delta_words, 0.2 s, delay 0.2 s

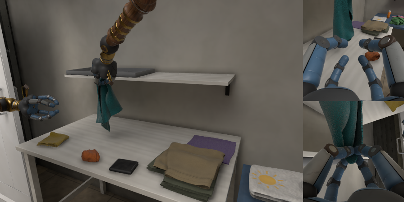R -278 166 1101, -34 66 66, -84 -53 10, 6, tips 0 -10 177, 11 2 178, -3 16 178, -21 -1 179. L -550 305 1077, 99 12 0, 9 -70 -71, 44, tips 0 32 179, 32 0 179, 0 -32 179, -31 0 179. Base. Camera 545, -1 25 97, 100 3 0

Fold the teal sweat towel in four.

R left 1 cw 1 close 6t500512493i479499486m503480487r524501486 L right 1 down 1 away 1 open 1t500500500i500500500m500500500r500500500 B500500500
